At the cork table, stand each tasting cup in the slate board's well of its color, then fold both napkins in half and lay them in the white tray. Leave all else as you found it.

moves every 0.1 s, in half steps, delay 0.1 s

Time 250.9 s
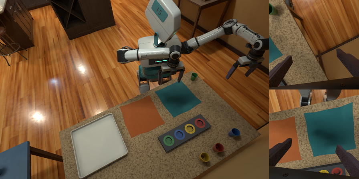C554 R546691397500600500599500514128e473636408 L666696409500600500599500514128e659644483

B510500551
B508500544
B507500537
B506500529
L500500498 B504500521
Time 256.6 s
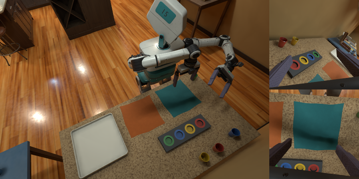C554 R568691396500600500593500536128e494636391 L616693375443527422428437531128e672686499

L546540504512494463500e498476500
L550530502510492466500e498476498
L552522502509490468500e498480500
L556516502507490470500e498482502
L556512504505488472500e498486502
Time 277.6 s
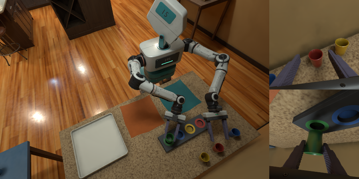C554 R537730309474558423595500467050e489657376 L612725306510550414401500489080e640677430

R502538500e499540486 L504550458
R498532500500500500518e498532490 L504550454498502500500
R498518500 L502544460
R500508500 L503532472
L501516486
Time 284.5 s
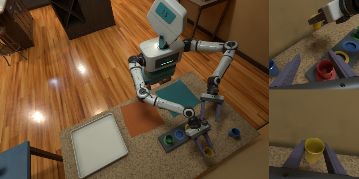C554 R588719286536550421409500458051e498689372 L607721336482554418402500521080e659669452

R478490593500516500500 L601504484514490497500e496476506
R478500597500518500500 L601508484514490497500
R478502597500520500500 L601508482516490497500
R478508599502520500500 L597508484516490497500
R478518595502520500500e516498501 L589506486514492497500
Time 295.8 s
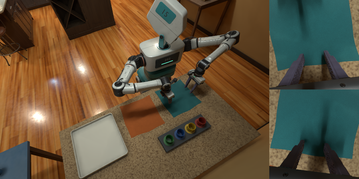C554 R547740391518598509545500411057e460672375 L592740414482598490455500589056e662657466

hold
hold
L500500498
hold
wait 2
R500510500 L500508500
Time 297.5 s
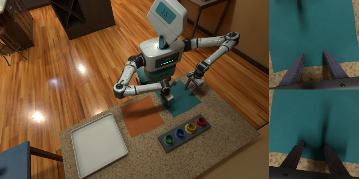C554 R547748391518598510545500411057e460677374 L592746414481598491455500589056e662660465

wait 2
L500502500
R500502500
R500504500 L500504500
R500504500 L498504500
R500506500
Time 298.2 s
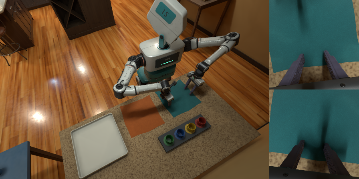C554 R547749391519598510545500411057e460677374 L592746414481598491455500589056e663660465

hold
hold
hold
L500504498
L500506498
hold
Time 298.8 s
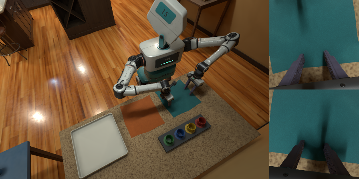C554 R547749391519598509545500411057e460677374 L592747414481598491455500589056e662660464

L500502500
L500502500
hold
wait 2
L500502498
L500504498
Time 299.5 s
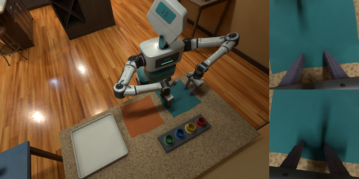C554 R547749391519598509545500411057e460677374 L592747414481598491455500589056e662661464

hold
L500502500
hold
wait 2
L498504500
L498508498
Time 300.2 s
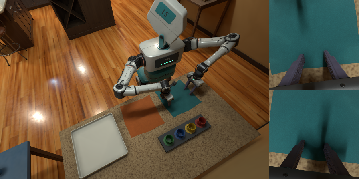C554 R547749391519598509545500411057e460677374 L592748414481598491455500589056e662661464

L498510498
L500508498
L500508498500500500500
R502506502
L500506498
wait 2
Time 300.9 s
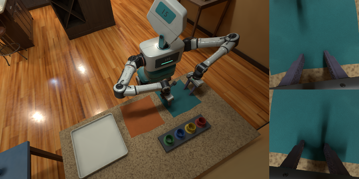C554 R547749391518598509545500411057e460677374 L592749414481598491455500589056e662661463

R502506500502500500492 L500506498500500500492
L500506498500500502500
R502506502502498498490 L500504498500500502490
hold
R500506500500500500490 L500506500500500500490
hold
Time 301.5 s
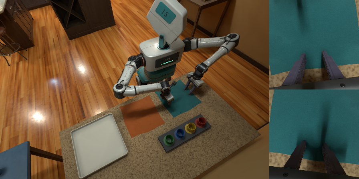C554 R547749391519598510545500411038e460677374 L592749414481598490454500589039e662661463

R500506500502500500492 L500506500500500500490
R500506500502500502500 L500506500500500500490
R500508500500500502494 L500506500500500500495
R500508500500500500500
R498506502502500500493 L500506498500500500493
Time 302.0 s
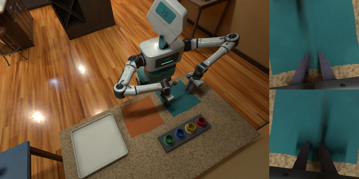C554 R547749391519598510545500411025e461677374 L592749414481598490454500589025e662661463

hold
R498504500500500502491 L500502498500500500491
R498500500500500502491 L500498498500500500491
R500498500500500500495 L500498500500500500495
R500502502 L500502500500500500495
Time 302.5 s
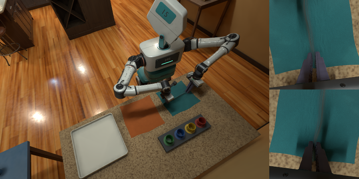C554 R547749391518598510545501411009e461677374 L592748414481598490454500589002e662661463

R502504502 L500504500
hold
hold
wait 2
R500482500 L500482500
R500458500496498498500 L500458500498500498500
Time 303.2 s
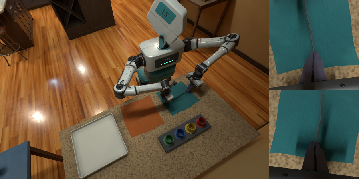C554 R547749391518598510545500411002e461677374 L592749414481598490454500589002e662661463

R502434498494498496500 L498434500494500496500
R500420498494500496500 L498418502492500496500
R500412500494500496500 L500410502494498496500e493462528
R500410500494498496500 L500410500494498496500e489460527
R502408496492498496500 L498410498494498496500e487464523
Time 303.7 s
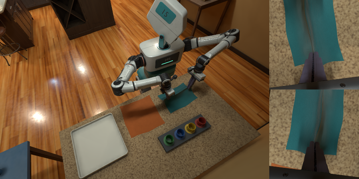C554 R547731391521598505546495411002e459669376 L592730414484598485454506588002e661654469

R502410492492498496500 L498410494494498496500e487466519
R501414480492498496500 L499414482492500496500
R500422464492498496500 L499422466492500494500
R499436442492498496500e494478510 L498436446492498494500
R499450426492498494500 L497450428492498494500
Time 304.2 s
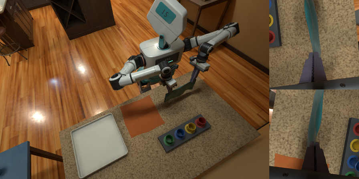C554 R548707386525597498547486413002e458660379 L591707410488597478453514587002e657645473

R498466414492498494500 L496466416490498494500
R498480408492500496500 L496480412492498496500e466484453
R498490412492500496500 L498490414492498496500e468488455
R499492422492500496500 L499492422492498496500e472494459
R499494440494500498500 L497494442494500498500e479498469
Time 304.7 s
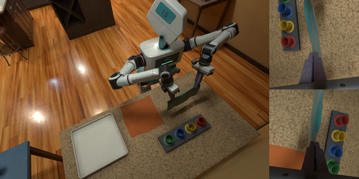C554 R547698364529595492548478415002e458660379 L590698388493595471452522585002e648640461

R500496460496500498500 L500496460496500498500
R499498480496500498500 L501498480
hold
L500500500498500500500
hold
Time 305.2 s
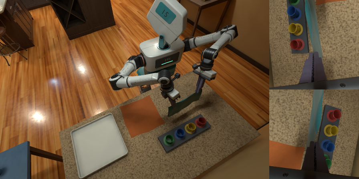C554 R547697354531595489547475416002e458660379 L590697379494595468452525584002e644639455

hold
hold
hold
hold
hold
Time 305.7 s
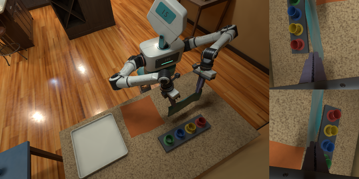C554 R547697354531595489547475416002e458660379 L590697379494594468452526584002e645639456

hold
hold
hold
hold
hold
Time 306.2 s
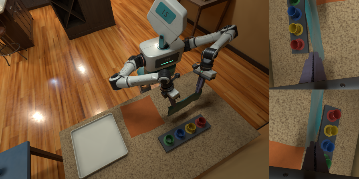C554 R547697354531595489547475416002e458660379 L590697379494594468452526584002e645639456

hold
hold
hold
hold
hold
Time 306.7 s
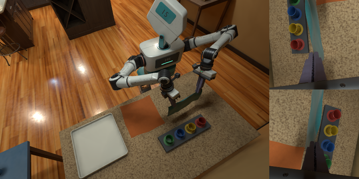C554 R547697354531595489547475416002e458660379 L590697379494594468452526584002e645639456

hold
hold
hold
hold
hold
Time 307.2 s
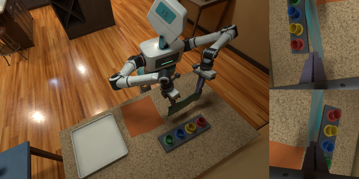C554 R547697354531595489547475416002e458660379 L590697379494594468452526584002e645639456

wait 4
B499500498
B496500492
B493500483
L498498502 B490500474
B486500465
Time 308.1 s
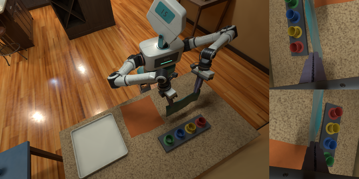C554 R542697356530595488544475414002e455660382 L586697379493594468455526586002e643640454

L498500500 B483501458
R498498500 B480501451
B478501444
R498500500 L498500500 B476501438
B474502433
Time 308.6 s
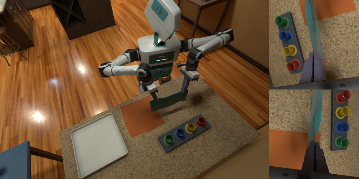C554 R515697366527595482528475407002e436660406 L563697381487595470472526592002e634639445

B472502428
B470502424
B469502421
R498500502 B468503420
B468503419
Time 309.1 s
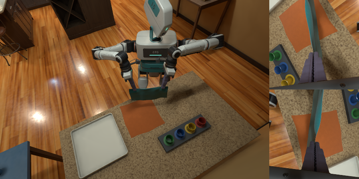C554 R479697392521594475501474403002e415661451 L529697393479595475499526597002e616639434

B468502418
B468502419
L498500500 B469502421
B470502424
B471502427
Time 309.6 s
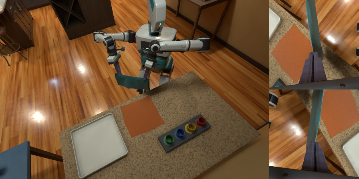C554 R451697430513594470471474408002e408661506 L498697415473595482528526592002e594639428

R500500498 B473502431
B475502436
L502500498 B477501443
B480501449
B483501456
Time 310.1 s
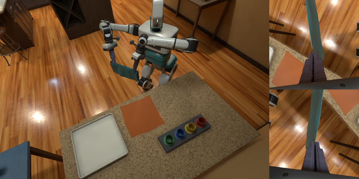C554 R437697465505594468450474417002e415661551 L480697439469595489550526583002e575639429

R502500498 B486501464
L502500498 B489500472
B492500480
R500500498502500500500 B496500489
L502500498
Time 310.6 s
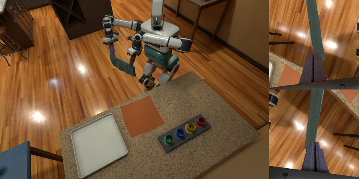C554 R434697482501594467441474424002e422660572 L474697452468594493559526577002e566639431

B505500499
B512500497
B519500495
B526500494
B532499492
